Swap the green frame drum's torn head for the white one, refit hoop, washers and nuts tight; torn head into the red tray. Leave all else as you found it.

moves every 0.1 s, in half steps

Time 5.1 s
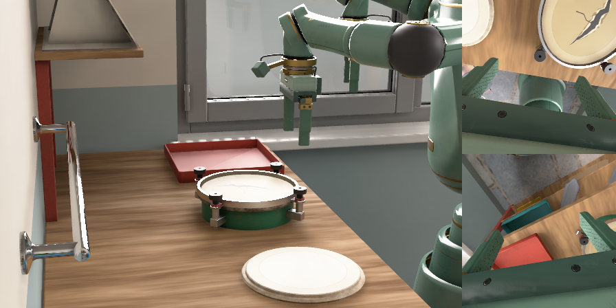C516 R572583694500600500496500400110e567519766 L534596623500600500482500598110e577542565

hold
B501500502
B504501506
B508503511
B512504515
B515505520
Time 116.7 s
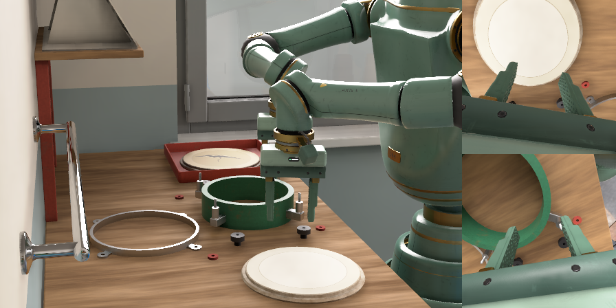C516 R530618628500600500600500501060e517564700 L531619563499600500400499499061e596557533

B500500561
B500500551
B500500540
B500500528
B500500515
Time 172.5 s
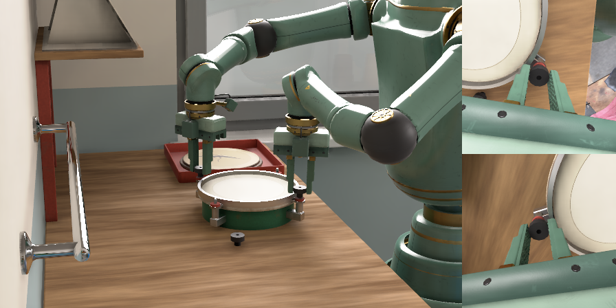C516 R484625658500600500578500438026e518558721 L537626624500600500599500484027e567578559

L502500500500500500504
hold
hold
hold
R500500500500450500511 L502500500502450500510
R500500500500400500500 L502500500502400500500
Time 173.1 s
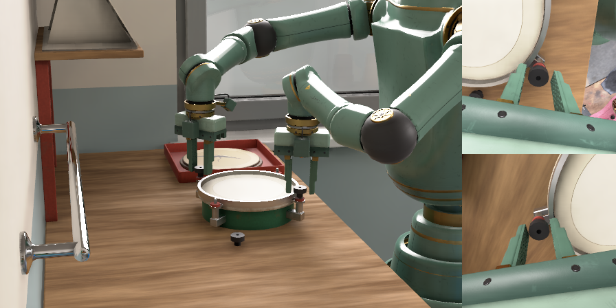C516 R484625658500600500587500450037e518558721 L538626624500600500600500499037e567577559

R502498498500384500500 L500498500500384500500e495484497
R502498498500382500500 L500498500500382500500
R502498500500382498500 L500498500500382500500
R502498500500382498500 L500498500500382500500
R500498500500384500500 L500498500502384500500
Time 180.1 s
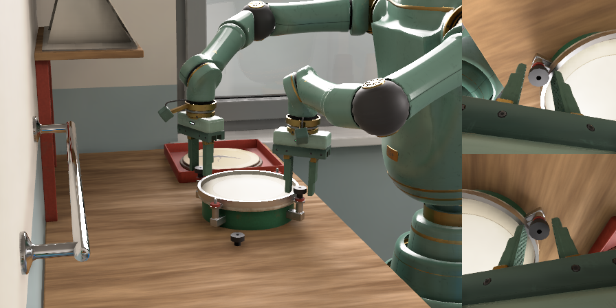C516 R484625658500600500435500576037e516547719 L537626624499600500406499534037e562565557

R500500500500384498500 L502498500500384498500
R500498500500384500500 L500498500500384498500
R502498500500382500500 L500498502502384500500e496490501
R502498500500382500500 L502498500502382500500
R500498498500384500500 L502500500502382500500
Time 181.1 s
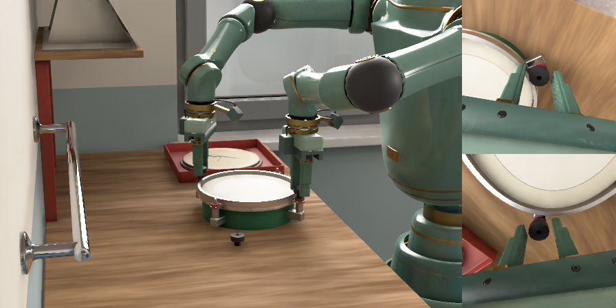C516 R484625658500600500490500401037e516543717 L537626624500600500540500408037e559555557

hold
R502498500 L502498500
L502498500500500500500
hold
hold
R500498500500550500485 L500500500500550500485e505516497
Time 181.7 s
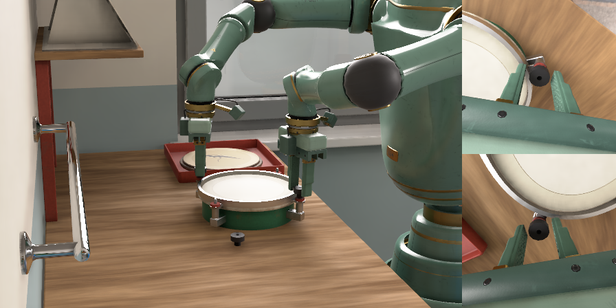C516 R484625658500600500499500400037e516542717 L537626624500600500549500413037e559555557

R500498500500600500500 L502500500500600500500
R500500500500614500500 L502500500500616500500
R502500500500616500500 L502500500498616500500
R502500500500618500500 L502500500498618500493
R502500500500618500495 L502500500498618500500
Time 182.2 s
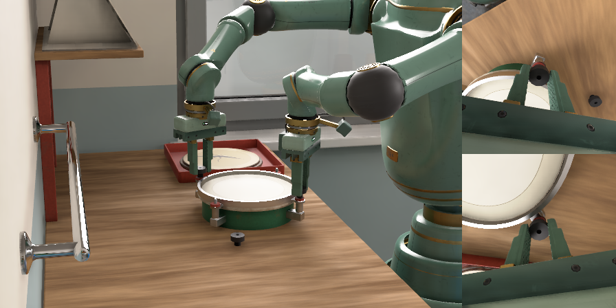C516 R484625658500600500419500441025e516544718 L537626624500600500459500409027e560559557

R502500500500616502500 L502500500498616502500
R502500500500616502500 L502500500498616502500e508522500
R502500500500616502500 L500500500498616502500
R502500500500618502500 L500500500498618502500
R502500500500618500500 L500500500498618502500
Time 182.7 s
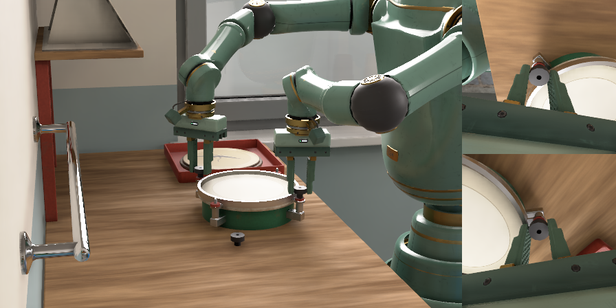C516 R484625658500600500417500556025e516547719 L537626624500600500400500508027e562564557

R502500500500616500500 L500500500498616502500
R502500500500618500500 L500500500500618502500
R502500500500618500500 L500500500500618500500e508522500
R502500498500616502500 L500500500498618500500
R500500498500616502500 L500500500498616502500
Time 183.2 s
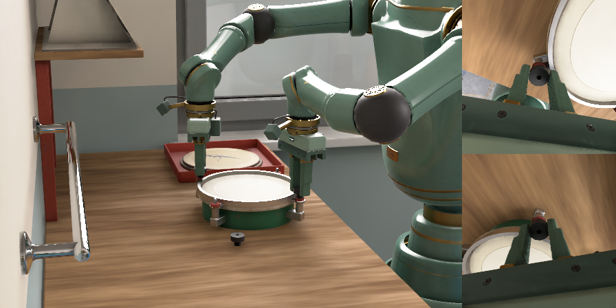C516 R484625658500600500504500600025e517550720 L537626624500600500454500589027e563569557

R500500498500616500500 L500500500500616502500
R502500498500616500500 L500500500500616500500e509522504
R502500498500618500500 L500500500498618500500
R502500498500618500500 L502500500498618502500
R502500498500616500500 L502500500500616502500
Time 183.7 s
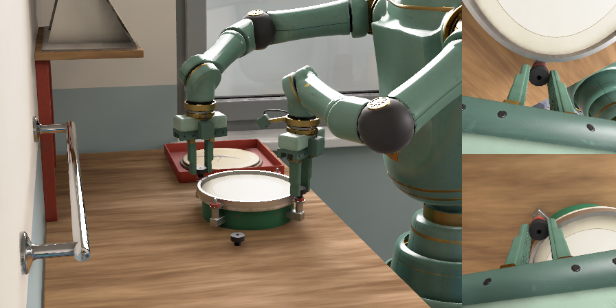C516 R484625658500600500595500530025e517553721 L537626624500600500568500573027e565574558

R502500498500616502500 L502500500500616500500
R502500500500616502500 L500500500498616502500e509524508
R500500500500608502500 L502500500498608502500
R500500500500568502500 L502500502500568500500
L502500502500524500500
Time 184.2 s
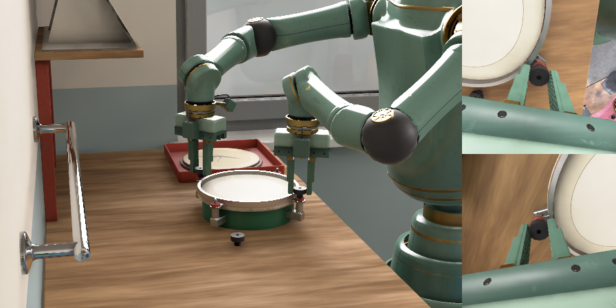C516 R484625658500600500579500439025e518558721 L537626624500600500599500486027e567578559

R500500500500504500500
hold
hold
R500500500500450500512 L500500500500450500510
R500500500500400500500 L500500500502400500500
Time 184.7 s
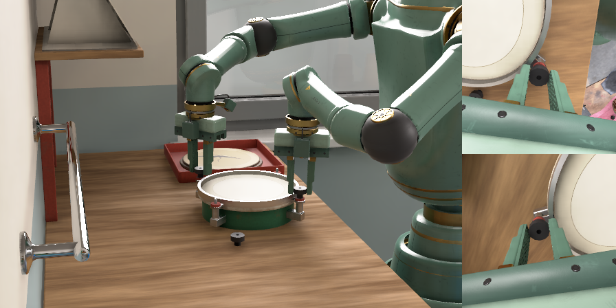C516 R484625658500600500587500450037e518557721 L537626624500600500600500499033e567577559

R500500500500384500500 L500500500502384500500
R502498500500382500500 L502498500502384500500
R502498500500382500500 L502498500500384500500e495486497
R500498500500384500500 L500498500500384500500
R500498500500384498500 L500498500502382500500
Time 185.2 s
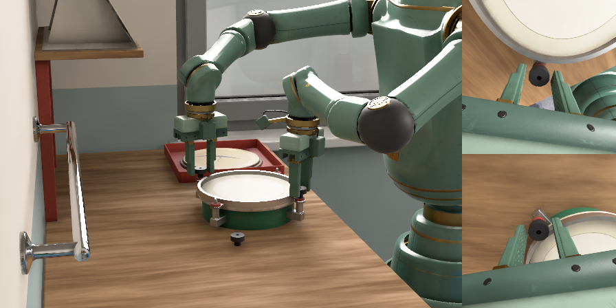C516 R484626658500600500582500557037e517553720 L537626624500600500544500590037e565573558

R500498500500384498500 L500498500502384500500
R502498500500384500500 L502500500502384500500
R502498500500384500500 L502498500500384500500
R500498500500384500500 L502498500500384500500e494486501
R500498500500384500500 L500500500502382500500
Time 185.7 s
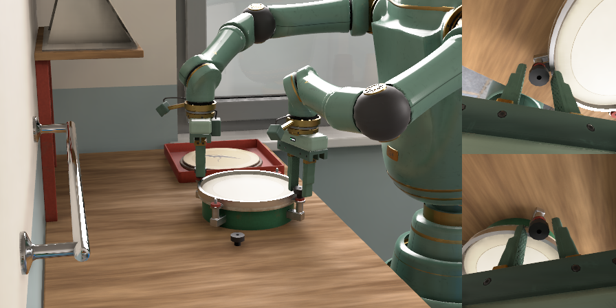C516 R484625658500600500485500599037e517549719 L538626624500600500439500579037e563567557

R502498500500384500500 L500500500502384500500
R502498500500384500500 L502498500502384498500
R500500500500382498500 L502498502502382498500
R500500500500382498500 L500498500500384500500
R502498500500384500500 L500498500500384500500
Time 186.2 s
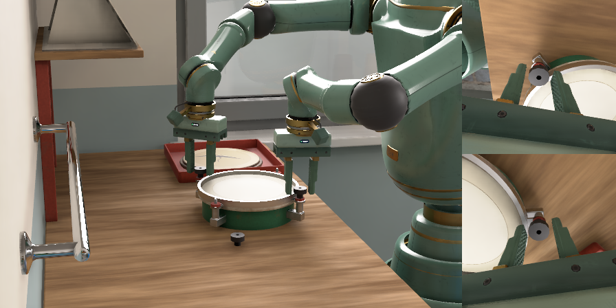C516 R484626658500600500405500530037e517546718 L537626624500600500402500479037e561562557

R502498500500384500500 L502498500502382500500e496490499
R500498500500384500500 L502498500502384500500
R500498500500384498500 L502500500502384498500
R500498500500384498500 L502500502502384498500
R500500500500384500500 L500498500502384500500
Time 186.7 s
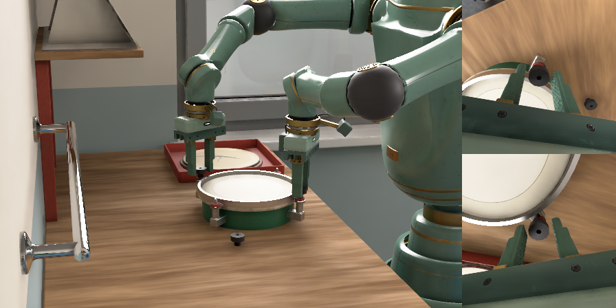C516 R484625658500600500424500435037e516544717 L537626624500600500466500406037e560558557

R502500500500384500500 L500498500500384500500
R502498500500382500500 L502498500502384500500
R500498500500384500500 L502500500502384500500e498490500
R500498500500392498500 L500500500502392500500
R502498500500432498500 L500498500500432500500
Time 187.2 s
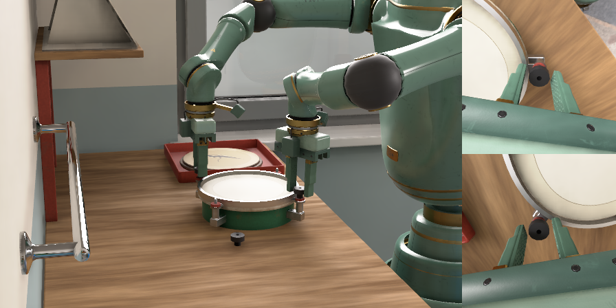C516 R484625658500600500524500403037e516542717 L537626624500600500569500427037e558554557

R502498500500476500500 L500498500500476500500
hold
hold
R502500500500550500481 L502498500500550500481
R502500500500598500500 L502498500498598500500
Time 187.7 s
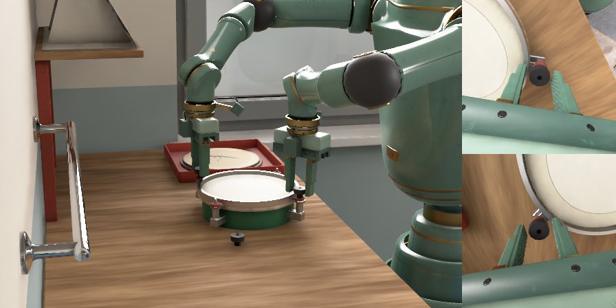C516 R484625658500600500530500404035e516542717 L537626624500600500573500431031e558554557

R500500500500612500500 L502500500498612500500
R500498500500612500500 L500500500498612500500e507520497
R500498500500614500500 L500500500498614500500
R500498500500614502500 L500500500498612500500
R502498500500614502490 L502500500498614500500
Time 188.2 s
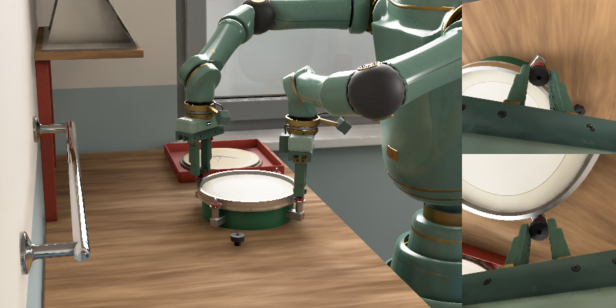C516 R484625658500600500429500429025e516544717 L537626624500600501474501404027e560559557

R502498500500612500500 L502500500498614502500
R502498500500614500500 L502500500498614502500
R502498500500614500500 L502500500498614502500e504520501
R502500500500614500500 L502500500498614502500
R502500500500612502500 L500500500498612502500
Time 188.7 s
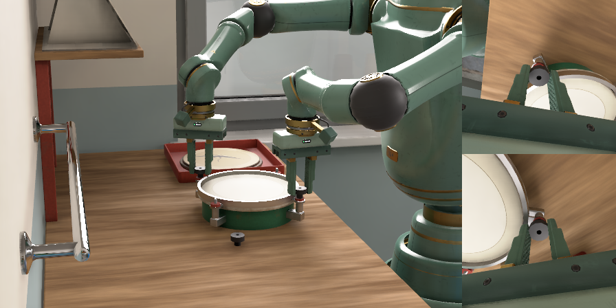C516 R484626658500600500404500529025e516546718 L537626624501600501402501478027e561563557

R502500500500612502500 L500500500498612502500
R502500500500614500500 L500500500498614502500
R502500500500614500500 L500500500500614502500
R502500500502614500500 L502500500500614502500e510522500
R502500500502614500500 L502500500500612502500
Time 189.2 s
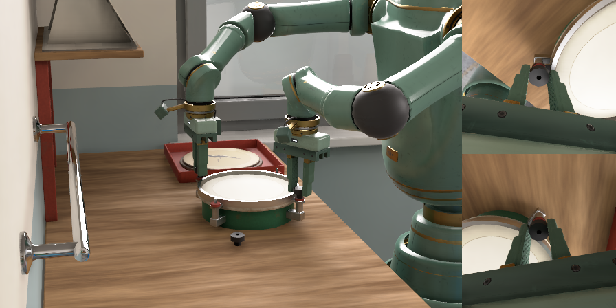C516 R484626658500600500480500598025e517548719 L537626624500600500435500576027e563567557

R502500498500614500500 L502500500500614502500
R502500498500612500500 L502500500500614502500
R502500498502614500500e503520505 L500500500500614500500
R502500498502616500500 L500500500498614500500
R500500498500614500500 L502500500498614502500e507522506
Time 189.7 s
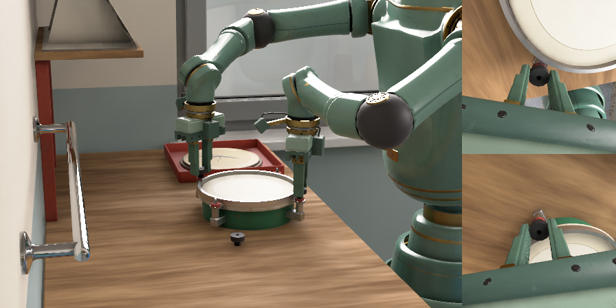C516 R484626658500600500570500571025e517553721 L537626624500600500526500597027e564571557

R500500498500612500500 L502500500498614502500
R500500498500608502500 L502500502498608500500
R500500498500568502500 L502500502500568500500
R500500498500526500500
L502500500500506500500
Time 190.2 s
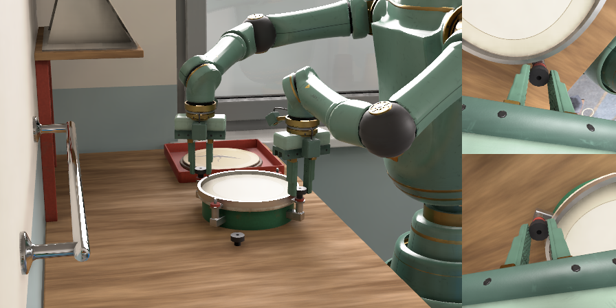C516 R484626658500600500600500497025e517555721 L537626624500600500588500547027e566575558

hold
R500500498500502500515 L502500500500504500513
hold
hold
hold
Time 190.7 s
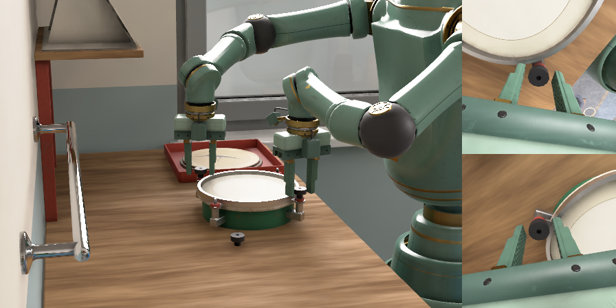C516 R484626658500600500600500495040e517556721 L537627624500600500589500545040e566575558

R502496500 L500496502
R502490500500496500500 L500490500500496500500
R502484502500492500500 L500484498500490500500
R505476505500476500500 L497474495500472500500
R510470508498454500500 L491468492500450500500
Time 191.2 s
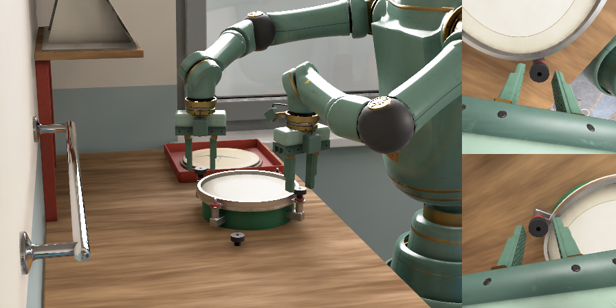C516 R485622658500600500600500504040e517553722 L537623624500600500584500554040e565572557

R521476515498430500500 L483472486500428500500
R530484521500410500500 L476482480500410500500
R535494526502398500500 L469492475500402500500e500480490
R539498529500396498500 L467496473502402500500e504486491
R541498529500394498500 L467498471502402500500
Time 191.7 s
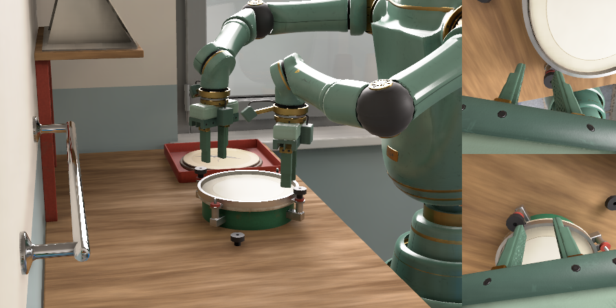C516 R493619664500600500563500578040e517547731 L530619618500600500516500599040e564565555

R541498529500394500500 L467498471500404500500
R541500529500394500500 L465498472500402500500
R541498529500394498500 L465500472500402500500
R541498529500394498500 L465498470500402502500
R539498529500396498500 L467498473500404502500
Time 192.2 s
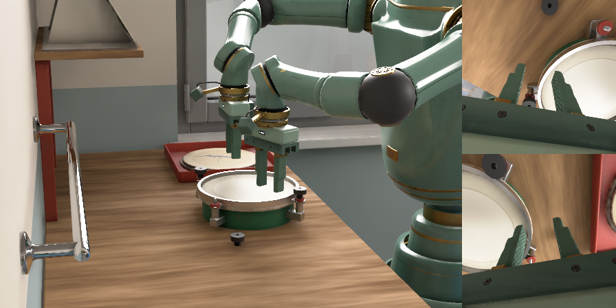C516 R504619672500600500467500594040e518542740 L520619610500600500430500572040e564559553

R539498529500394500500 L467498473500402500500
R541500529500394500500 L465498472500402500500
R541500529500394498500 L465498472502404500500
R539500529500396498500 L467500473502404500500
R537504526500396500500e507474514 L471504473500402500500
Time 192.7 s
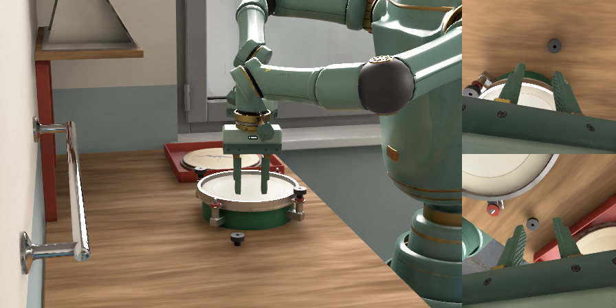C516 R514619680500600500402500522040e521536747 L510619602500600501401500486040e562555553

R532510523500396500500 L474510478500400500500
R525520518500396498500 L481522484500398502500
R516532512500400498500 L488534489500398502500
R510538508500406500500 L491540492500402500500
R507536506500414500500 L493540494502410500500
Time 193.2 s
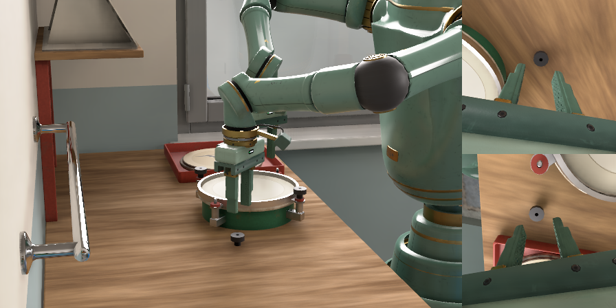C516 R520626685500600500427500432040e521534747 L505627598500600500455500411040e561555555

R505528503500436500500 L497530497502432500500
R505518503500460500500 L498518498500456500500
R503508503500480500500 L500508500500480502500
Re500506500
L502500500500500500500
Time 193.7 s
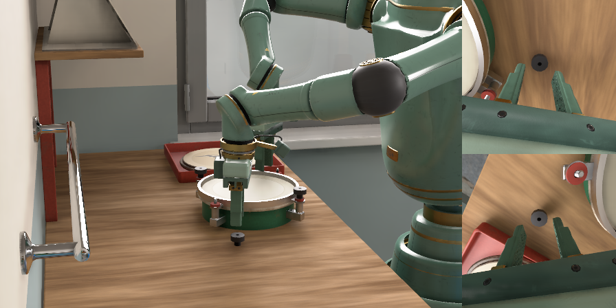C516 R521631685500600500455500410040e520535746 L505632597499600500491500400040e560557556

hold
R500500500
R500506500 L502504500
R500512500 L502514498
R500522500 L502524498
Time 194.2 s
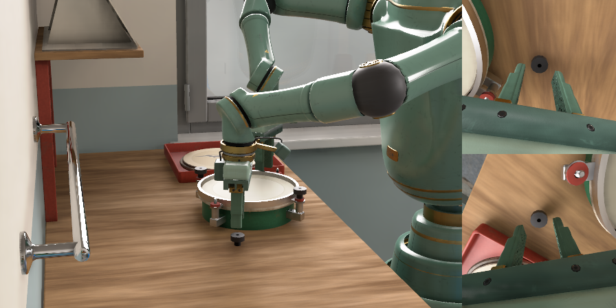C516 R521632685500600500455500411040e520536745 L505633597500600500491500400040e560558556

R500530500 L502530498
R502530500e498528498 L502530500
R502526500e500528502 L502526500
R500518502e501524504 L500518500
R500510500e501520504 L500512500
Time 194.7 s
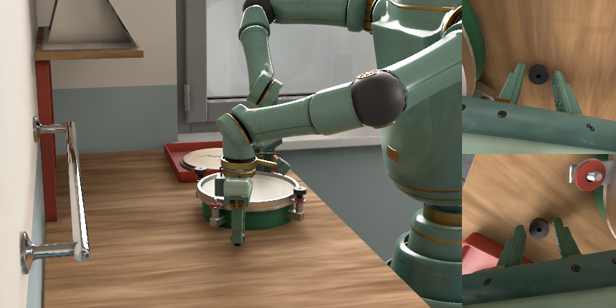C516 R521640685500600500455500411040e520543745 L505641597500600500490500400040e561562557

R500504500e502510502
Re500502498
hold
hold
R502498500500500500482 L502500500500500500482
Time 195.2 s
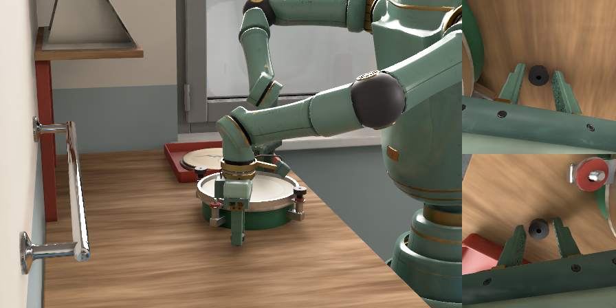C516 R521640685500600500455500411040e520544745 L505641597500600500490500400040e561562558

R502498500
hold
L500498500
R500498500500498500500 L500496500500498500493
R500488498500490502493 L500486500500490500504
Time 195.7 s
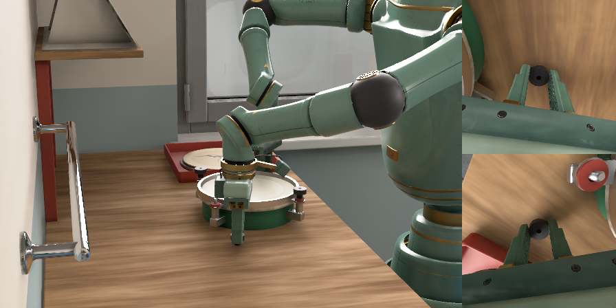C516 R521640685500600500456500410026e520544745 L505641597500600500492500400027e560562558

R502472498500476502500 L500472500500476500500
R502452498500450500504 L502450502500450500500
R500434498500426498500 L501432504500424500500
R504426493500410498500 L499422506500410500500
R507428485500402500500 L494424511502402498500
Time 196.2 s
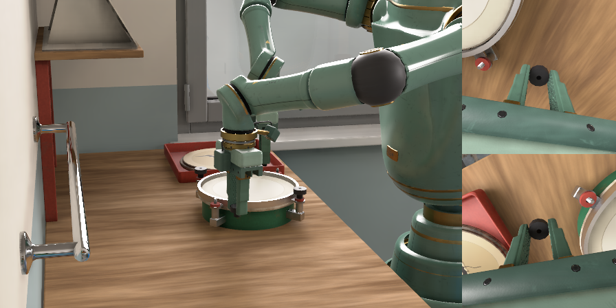C516 R521624684500600499518499402026e521531745 L504625598499600500552500415027e560552555

R511442470502398500500 L482442527502398498500
R517460450502398500500 L472462545500396500500
R522476437500402500500 L463478558500402500500
R524486436500410500500 L463488560502412500500
R520492447500430500500 L471494549502432502500
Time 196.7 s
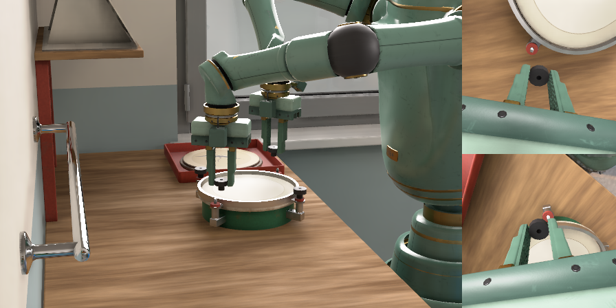C516 R526616671499600500585501448026e520520731 L497617610501600500598499482027e551543567

R512496464500456500500 L481494531500456502500
R508498483498478500500 L490496516500478500500
hold
hold
hold
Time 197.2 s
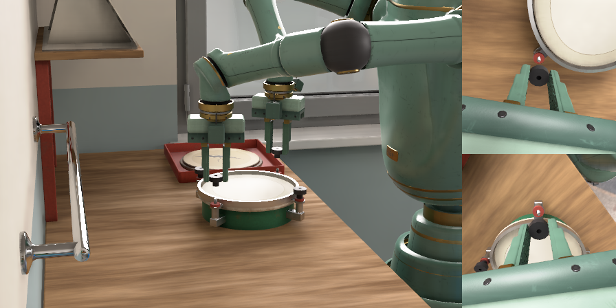C516 R528616666500600500594500467026e520520726 L494617614500600500600500503027e549542572

R500504500 L502506500
R502512502 L502512502
R501520504 L500520502
R503524505 L499526504
R503522503 L499522504
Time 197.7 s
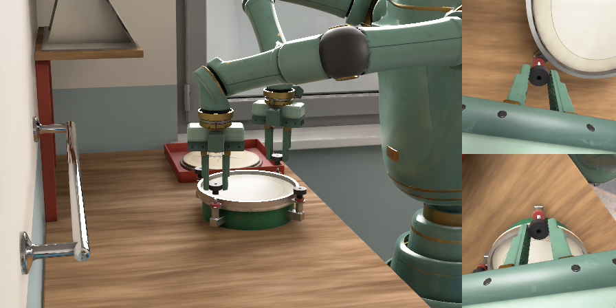C516 R528621667500600500594500467026e519523726 L494622615500600500600500503027e548545573

R502514502 L502514502
R502506502 L502506500
hold
hold
R500500500 L500500502
R500502498
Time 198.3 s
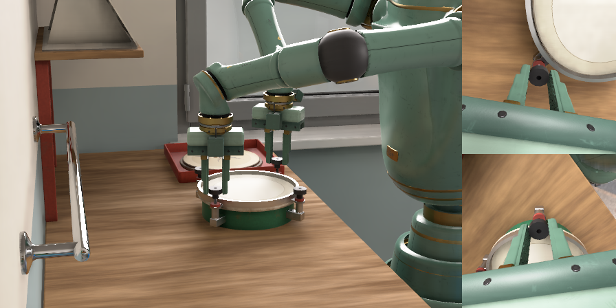C516 R528622667500600500594500467026e518524725 L493624615500600500600500503027e548546573

R502506498 L502504502
R502508500 L502506500
R500508500 L500508500
R500506500 L500510500
hold
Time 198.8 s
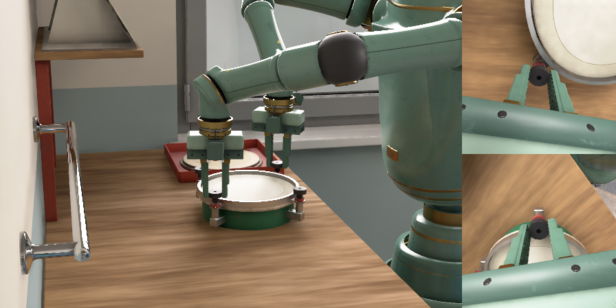C516 R528624667500600500594500467026e518526725 L493625615500600500600500503027e548548574

hold
R500502500500550500500 L502498502500548500500
R500502500500600500500 L502500502500598500500e503512497
R500502500500614500500 L502498502500616500500
R500502500500616500500 L502498502500618500500
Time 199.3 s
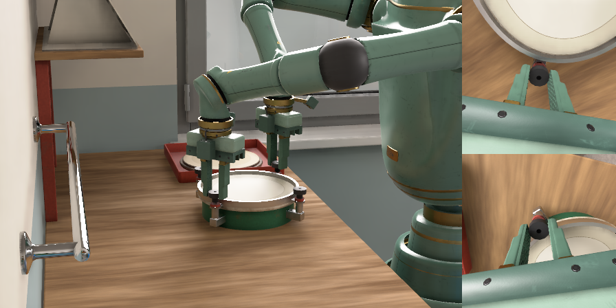C516 R528624667500600500551500414026e518529727 L493625615500600500578500438027e549550573

R500502500500620500500 L502498502500618500500
R500502500500618500500 L502500502500618500500
R502502500500618500500 L502500502500618500500
R502502500500620500500 L502500502500618500500
R502502500500618500500 L502500502500618500500
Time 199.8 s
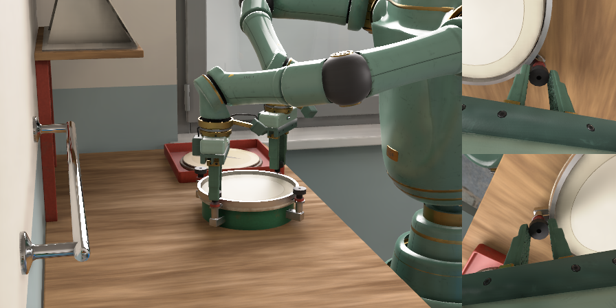C516 R528624667500600500444500417026e517536731 L493625615500600500479500402027e550556572

R500502500500618500500 L502500500500618500500
R500502500500618500500 L502500500498618500500
R500502500500618500500 L502500502498618500500e502510502
R502502500500618500500 L502500502500618500500
R502502500500618500500 L502500502500618500500
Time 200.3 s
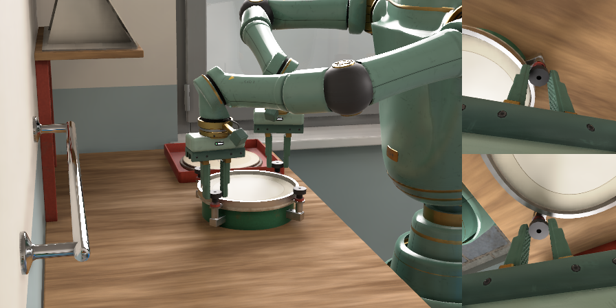C516 R528624667500600500401500513026e517545735 L493625615500600500403500476027e551560573

R500502498500620500500 L502500502500618500500
R500502498500618502500 L502500502500618500500
R500502500500616502500 L502500502500618500500
R500502500500618502500 L502500502500618500500
R500502500500620502500 L502500500500618500500
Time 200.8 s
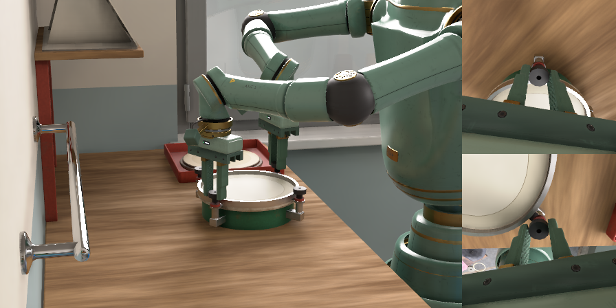C516 R528624667500600500469500595026e519555738 L493626615500600500436500576027e552565573

R502502498500618500500 L502500500500618500500
R502502498500618500500 L502500500500618500500
R502504498500616500500 L502500500500616500500
R502504500500618500500 L502500500500618500500
R502504500500618502500 L502500500500618500500e502506502
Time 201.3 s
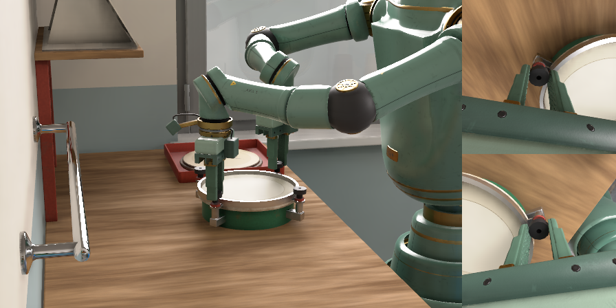C516 R528624667500600500572500570026e522565740 L493626615500600500541500591027e553569574

R502504500500620502500 L502500500500618500500
R502504498500610500500 L502500500500608500500
R502502498498568500500 L502500500500566502500
R502502498498524500500 L502500500500522502500
L502500500500504500500
